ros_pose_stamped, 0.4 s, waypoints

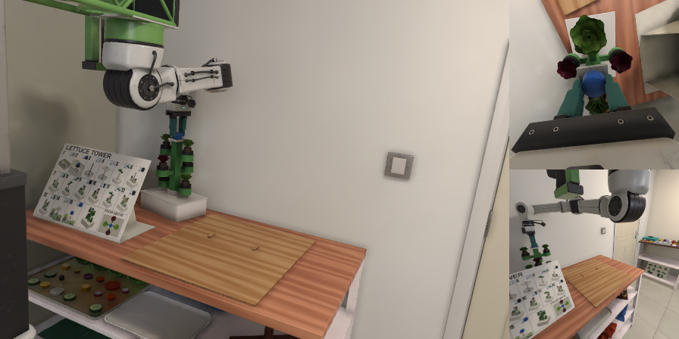R 883 257 336, 0 0 -100, -99 17 0, 38. Base. Camera -458 -707 570, 89 40 -21, 43 -90 10
pose: {position: {x: 0.8829, y: 0.2565, z: 0.3362}, orientation: {x: -0.643, y: 0.766, z: 0.001, w: 0.002}}
gripper: {position: 0.0378}
base: {forward: 0.0000, left: 0.0000, turn_left: 0.000}

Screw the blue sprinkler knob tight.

pose: {position: {x: 0.8829, y: 0.2558, z: 0.3357}, orientation: {x: -0.642, y: 0.766, z: 0.001, w: 0.002}}
gripper: {position: 0.0498}
base: {forward: 0.0001, left: 0.0000, turn_left: 0.000}
